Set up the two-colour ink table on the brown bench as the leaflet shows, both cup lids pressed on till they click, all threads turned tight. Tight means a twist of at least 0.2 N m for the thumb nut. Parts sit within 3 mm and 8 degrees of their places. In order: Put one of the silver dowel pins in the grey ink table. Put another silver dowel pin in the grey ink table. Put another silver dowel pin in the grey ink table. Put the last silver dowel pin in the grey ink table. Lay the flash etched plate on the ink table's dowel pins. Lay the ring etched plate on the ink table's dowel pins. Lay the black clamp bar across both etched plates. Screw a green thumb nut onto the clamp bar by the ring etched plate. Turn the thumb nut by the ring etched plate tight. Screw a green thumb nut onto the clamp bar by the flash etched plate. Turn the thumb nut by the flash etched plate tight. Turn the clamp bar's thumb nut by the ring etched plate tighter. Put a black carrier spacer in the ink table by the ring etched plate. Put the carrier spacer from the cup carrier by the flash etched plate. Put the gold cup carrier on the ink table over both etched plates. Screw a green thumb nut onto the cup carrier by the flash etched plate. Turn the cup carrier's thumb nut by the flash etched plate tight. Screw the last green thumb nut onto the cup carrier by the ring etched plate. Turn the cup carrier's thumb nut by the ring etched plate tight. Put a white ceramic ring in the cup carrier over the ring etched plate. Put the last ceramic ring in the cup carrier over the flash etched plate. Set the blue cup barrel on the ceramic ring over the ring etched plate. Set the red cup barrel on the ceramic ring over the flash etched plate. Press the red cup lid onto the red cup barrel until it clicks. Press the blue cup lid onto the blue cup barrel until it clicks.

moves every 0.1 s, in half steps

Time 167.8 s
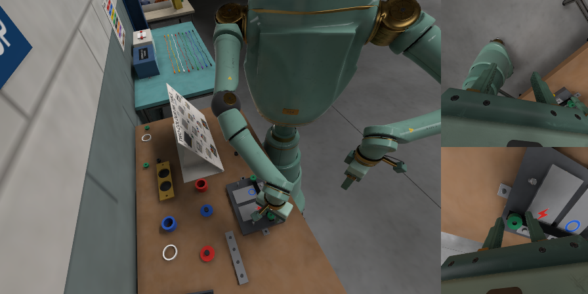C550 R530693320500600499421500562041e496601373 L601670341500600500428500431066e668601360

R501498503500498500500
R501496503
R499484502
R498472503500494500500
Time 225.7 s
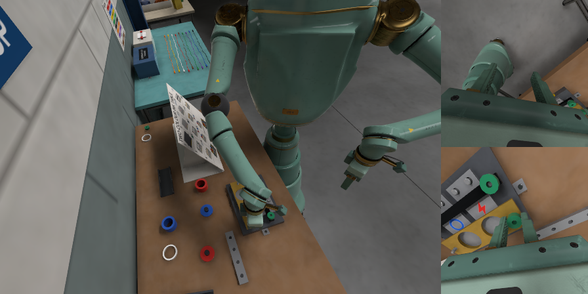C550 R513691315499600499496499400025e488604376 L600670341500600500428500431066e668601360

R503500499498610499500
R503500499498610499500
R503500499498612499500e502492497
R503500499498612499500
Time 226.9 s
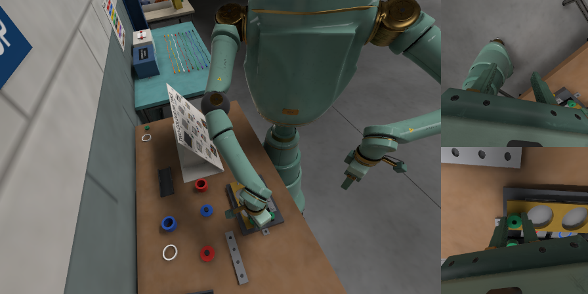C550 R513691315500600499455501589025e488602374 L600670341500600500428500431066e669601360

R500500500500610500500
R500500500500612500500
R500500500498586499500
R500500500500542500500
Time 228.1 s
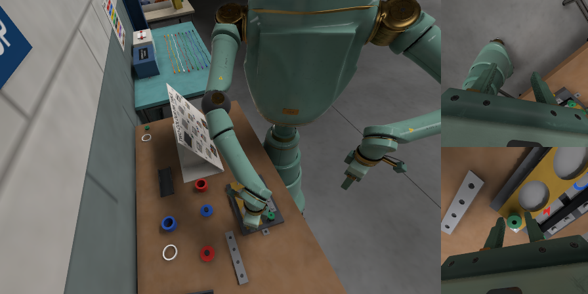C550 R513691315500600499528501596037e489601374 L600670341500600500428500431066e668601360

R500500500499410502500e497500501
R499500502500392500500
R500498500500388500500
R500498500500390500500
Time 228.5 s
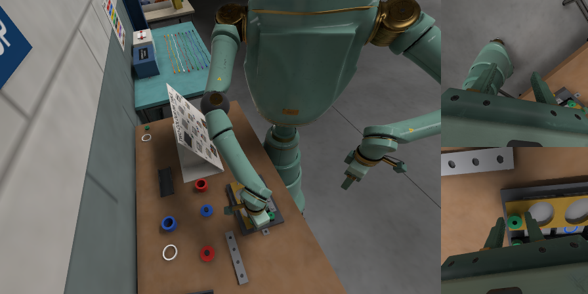C550 R513691315500600498450501586037e488602375 L600670341500600500428500431066e668601360

R502500501500390500500e502502501
R501500503500388500500
R502498501500390500500
R500500500502390501500
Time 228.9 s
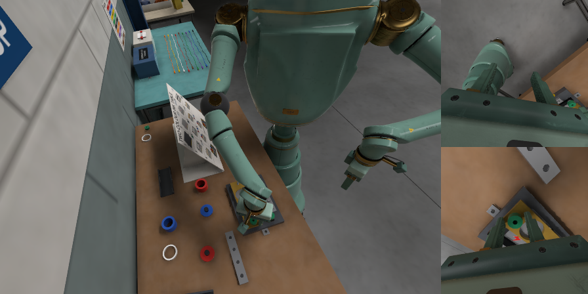C550 R513691315500600498405501530037e488603375 L601670341500600500428500431066e668601360

R499500502501388503500
R500500500500390500500e499498502
R500500500500390500500
R500498500500390500500
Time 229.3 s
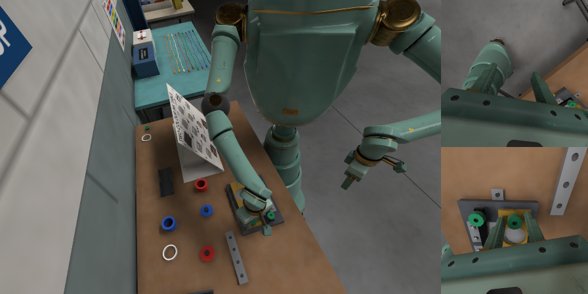C550 R513691315500600498414499449037e488603375 L600670341500600500428500431066e668601360

R499498502500388500500
R499500502500390500500
R502500501500388500500
R500500500499388502500e501498498
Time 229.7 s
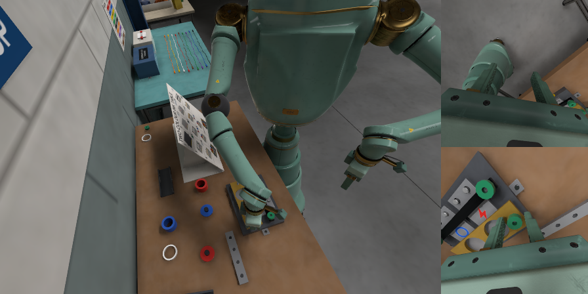C550 R513691315500600499493499400037e488605376 L600670341500600500428500431066e668601360

R500500500499388502500
R500498500500390500500
R500498500500392500500
R499500502500390500500
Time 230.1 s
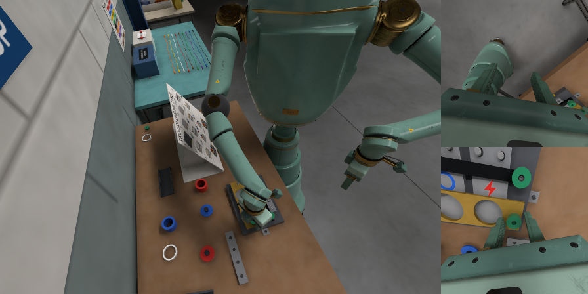C550 R513691315500600499569499428037e488605376 L600670341500600500428500431066e668601360

R499500502500390500500e500500500
R500500500500388500500
R500498500500388500500
R501500503500390500500
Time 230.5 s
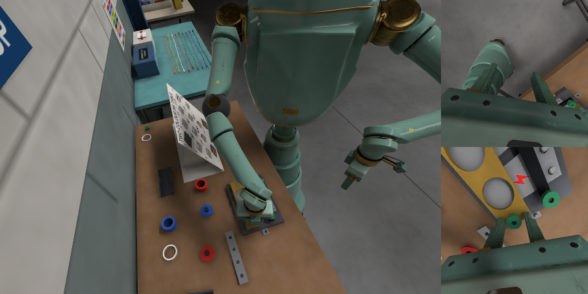C550 R513691315500600499600500494037e488606377 L601670341500600500428500431066e668601360

R500498500498398499500
R500498500498436499500
hold
hold
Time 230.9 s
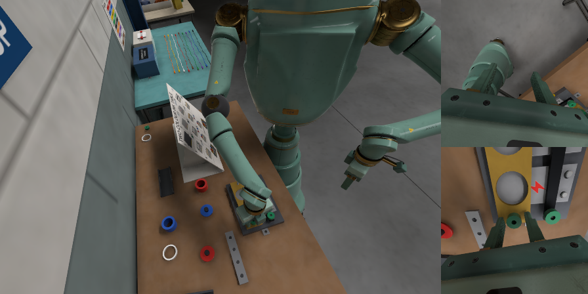C550 R513691315500600498591501542037e488607377 L600670341500600500428500431066e668601360

R500500500
hold
hold
R499500502500500500463
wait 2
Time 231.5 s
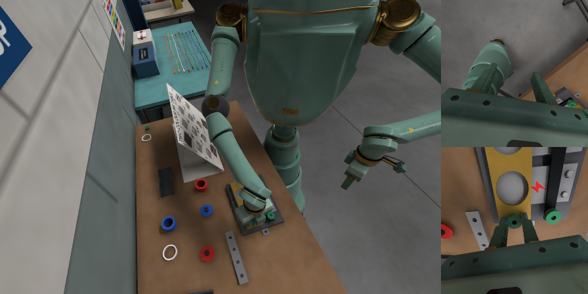C550 R513691315500600498591501542025e488607377 L600670341500600500428500431066e668601360

hold
R502500501500508500500e502492497
R502500501500546500500
R502500501500588500500
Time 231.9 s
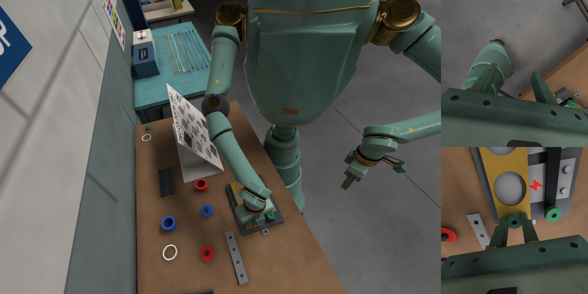C550 R513691315500600498596500528025e488606377 L600670341500600500428500431066e668601360

R502500501500608500500
R502500501500610500500
R502500501500612500500
R502500501500610500500e500494496
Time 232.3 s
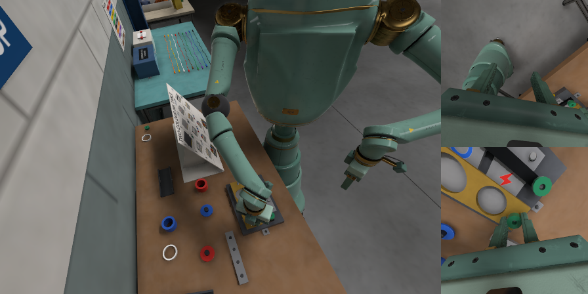C550 R513691315500600498586500449025e488606377 L600670341500600500428500431066e668601360

R502500501500612500500
R502500501500612500500
R502500501501610498500
R502500501501608498500e504494497
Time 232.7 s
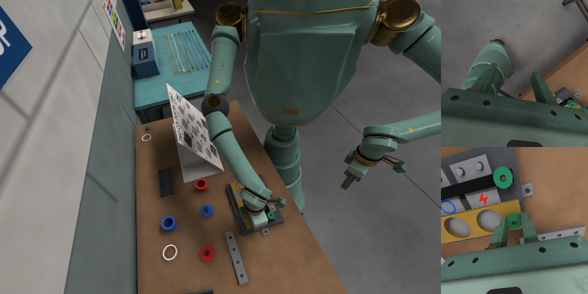C550 R513691315499600499528499404025e488605376 L600670341500600500428500431066e668601360

R502500501500612500500
R503500499500612500500
R503500499498612499500
R503500499498612499500
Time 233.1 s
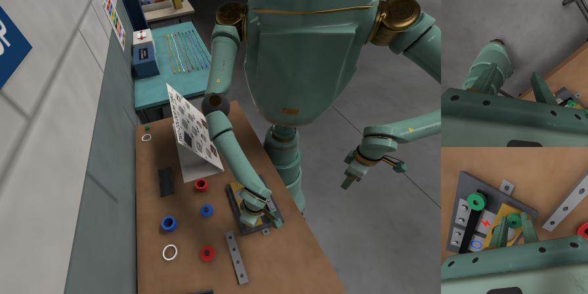C550 R513691315499600499438499422025e488604376 L600670341500600500428500431066e668601360

R503500499500610500500e504492497
R503500499500612500500
R503500499498610499500
R501500498498610499500
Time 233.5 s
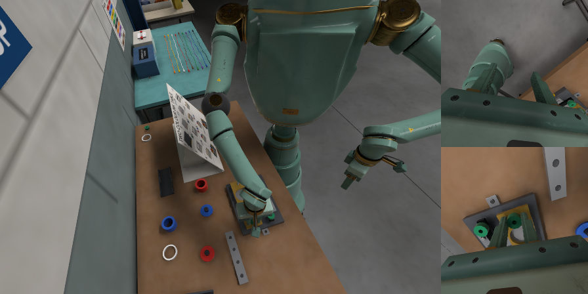C550 R513691315499600499400499494025e488603375 L600670341500600500428500431066e668601360

R501500498498610499500e502492497
R501500498498612499500
R501500498498612499500
R501500498498610499500
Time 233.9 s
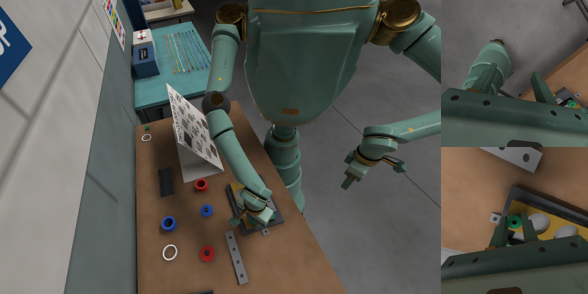C550 R513691315499600499430500571025e489602375 L600670341500600500428500431066e668601360

R500500500498610499500
R500500500498612499500e498492495
R500500500498610499500
R500500500498602499500
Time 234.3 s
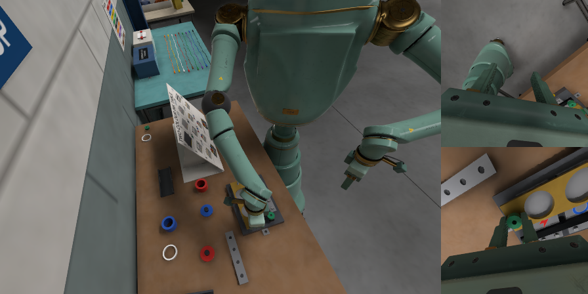C550 R513691315500600499496501600025e489601374 L600670341500600500428500431066e668601360

R500500500498566499500
hold
hold
R500500500500500500500
hold
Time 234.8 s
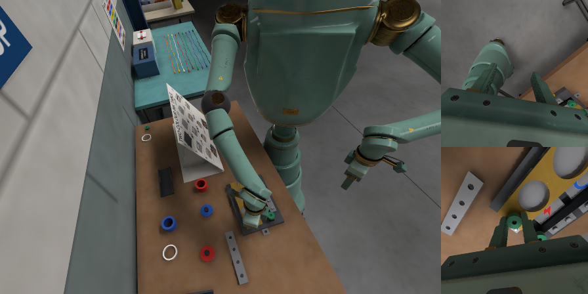C550 R513691315500600499534501594025e489601374 L600670341500600500428500431066e668601360

hold
R500500500500500500512
hold
hold
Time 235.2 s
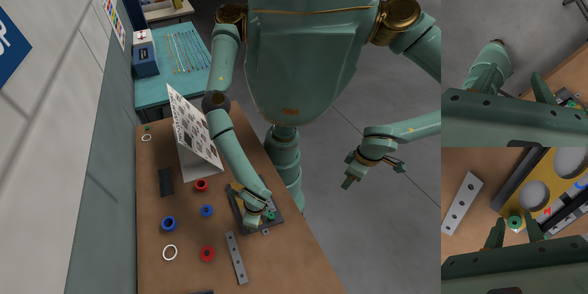C550 R513691315500600499534501594037e489601374 L600670341500600500428500431066e668601360

hold
R499498502500492500500
R499498502500454500500
R500500500500412500500
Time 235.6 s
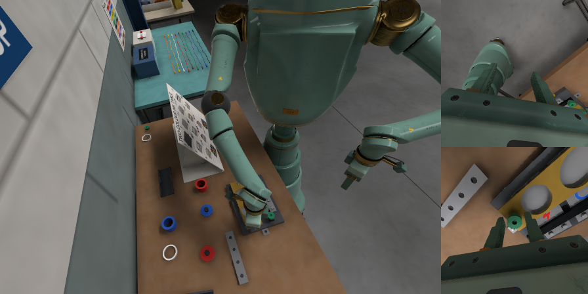C550 R513691315500600499510501599037e488601374 L600670341500600500428500431066e668601360

R502500501500392500500e502502501
R502498501499390502500
R500498500499388502500
R499500502500388500500
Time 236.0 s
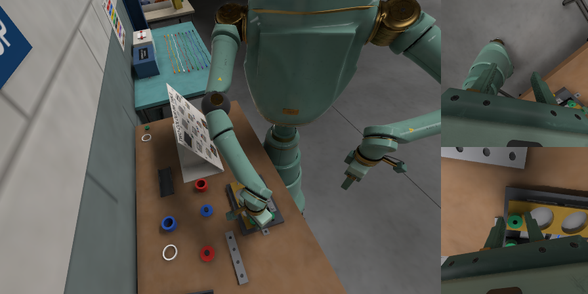C550 R513691315500600498433501574037e488602375 L601670341500600500428500431066e668601360

R499500502500390500500
R499500502500388500500e500500500
R500498500500388500500
R501498498500390500500
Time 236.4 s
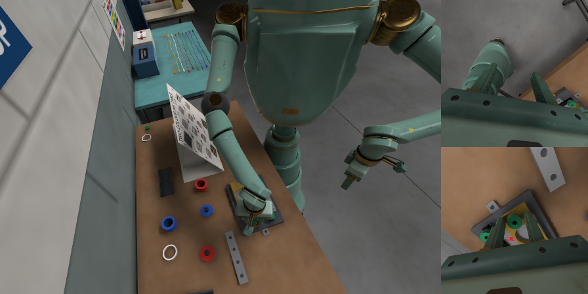C550 R513691315500600498400500498037e488603375 L600670341500600500428500431066e668601360

R500500500499390502500
R501500503499390502500
R501500503502388501500
R500500500502390501500e504500500
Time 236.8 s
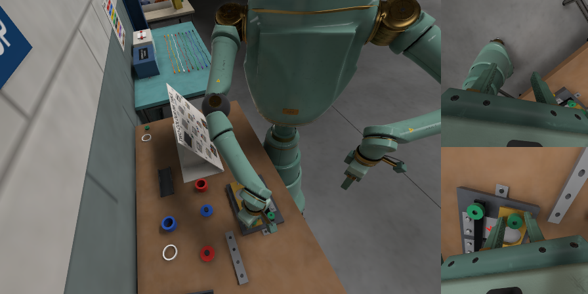C550 R513691315500600499435499424037e488605376 L600670341500600500428500431066e668601360

R500498500500390500500
R500498500500390500500
R500500500500390500500
R500500500498390499500e497500501
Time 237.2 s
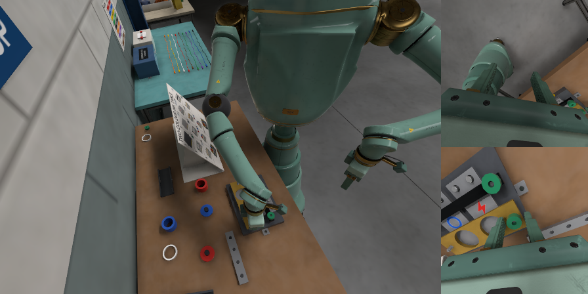C550 R513691315500600499514499401037e489605376 L600670341500600500428500431066e668601360

R501500503498388499500
R499498502499390502500
R500498500499390502500
R500500500500390500500
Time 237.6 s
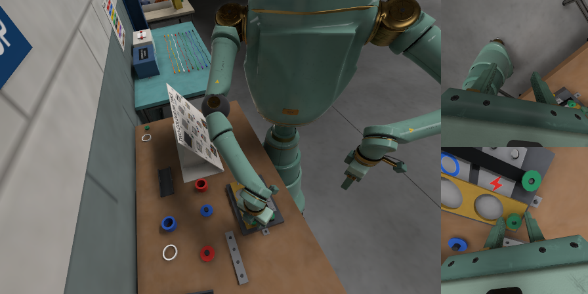C550 R513691315500600499583499445037e488606377 L600670341500600500428500431066e668601360

R500500500500390500500e501500498
R500500500500390500500
R500498500500388500500
R501500503500398500500
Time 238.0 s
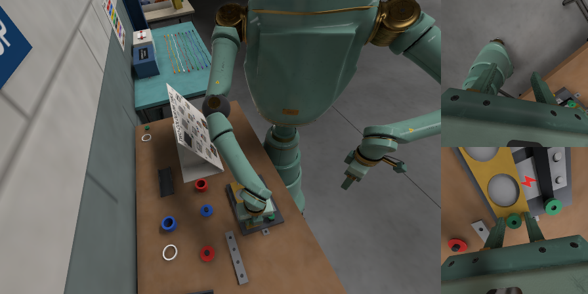C550 R513691315500600499597500525037e488606377 L600670341500600500428500431066e668601360

R500498500500436500500
R500498500500478500500
hold
hold
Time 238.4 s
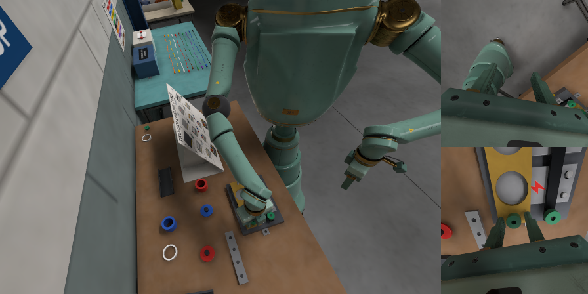C550 R513691315500600499590501543037e488607377 L600670341500600500428500431066e668601360

R499500502498502499463
hold
R500500500500500500500
hold
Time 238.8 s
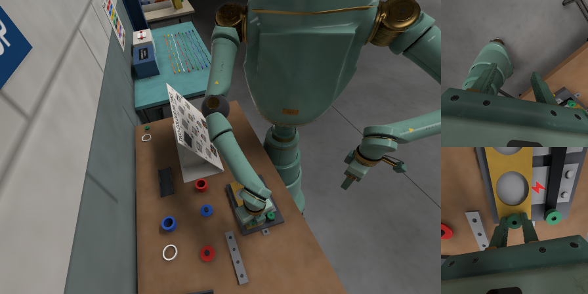C550 R513691315500600498591501542025e488607377 L600670341500600500428500431066e668601360

R502500501500508500500
R502500501500548500500e502494497
R502500501500588500500
R502500501500606500500
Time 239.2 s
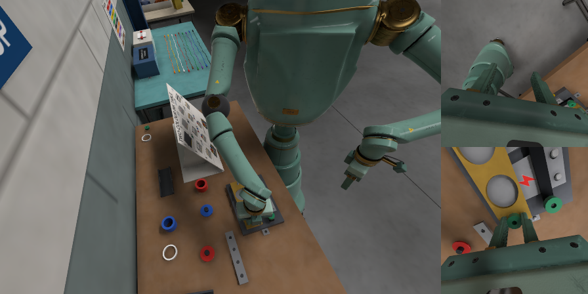C550 R513691315500600498600500498025e488606377 L600670341500600500428500431066e668601360

R502500501500610500500
R502500501500612500500
R502500501500610500500e502494497
R502500501500612500500
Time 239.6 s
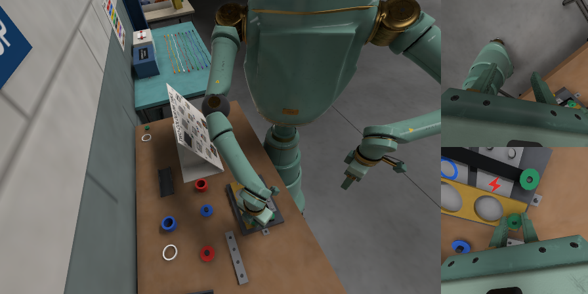C550 R513691315499600499565499424025e488606376 L600670341500600500428500431066e668601360

R502500501500612500500
R502500501498608499500
R502500501498610499500e499496497
R502500501500610500500
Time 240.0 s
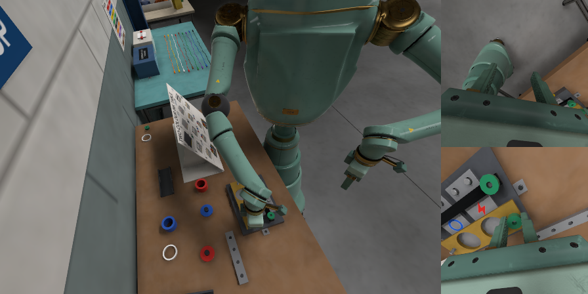C550 R513691315499600499487498401025e488605376 L600670341500600500428500431066e668601360

R502500501500612500500
R502500501498612499500
R502500501498612499500e499494497
R502500501498610499500
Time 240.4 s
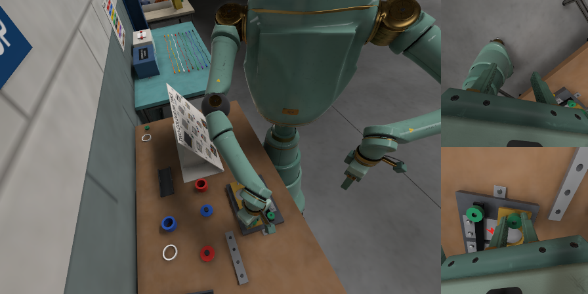C550 R513691315499600498416499445025e488604376 L600670341500600500428500431066e668601360

R502500501500610500500
R502500501501610498500
R502500501499610497500e498496495
R502500501498610499500
